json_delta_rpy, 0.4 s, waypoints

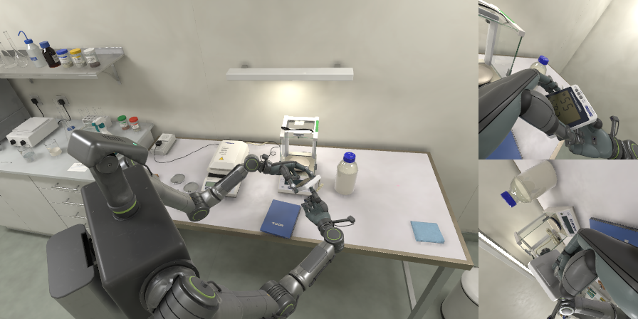R 743 65 251, 11 82 57, 39 49 -78, 0, tips 25 52 95, 21 56 148, 7 52 89, -12 47 79, -26 46 71. L 740 108 255, 16 -90 -40, -98 -18 0, 94, tips 19 2 150, 28 -109 149, 7 -109 149, -12 -52 66, -26 -50 60. Camera 97 -596 1178, 34 70 -63, 85 -51 -11

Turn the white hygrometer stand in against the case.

{"right": {"position": {"x": 7.1, "y": -39.7, "z": -27.7}, "rotation": {"roll": 0.1, "pitch": -0.3, "yaw": 0.1}, "thumb": {"thumb_x": 0.4, "thumb_y": -0.3, "thumb_z": 0.7}, "index": {"index_x": 1.0, "index_y": -5.0, "index_z": -2.0}, "middle": {"middle_x": 0.1, "middle_y": 0.1, "middle_z": 0.5}, "ring": {"ring_x": 0.0, "ring_y": 0.0, "ring_z": -0.1}, "little": {"little_x": 0.1, "little_y": 0.0, "little_z": -0.1}}, "left": {"position": {"x": -0.7, "y": 1.5, "z": -7.1}, "rotation": {"roll": 2.3, "pitch": -0.1, "yaw": -2.0}, "grip": 0.69, "thumb": {"thumb_x": -0.2, "thumb_y": -37.0, "thumb_z": 1.0}, "index": {"index_x": -1.5, "index_y": 23.2, "index_z": -0.2}, "middle": {"middle_x": -0.7, "middle_y": 18.7, "middle_z": -2.2}, "ring": {"ring_x": -0.4, "ring_y": 0.4, "ring_z": 0.5}, "little": {"little_x": 0.5, "little_y": 0.0, "little_z": 0.1}}}
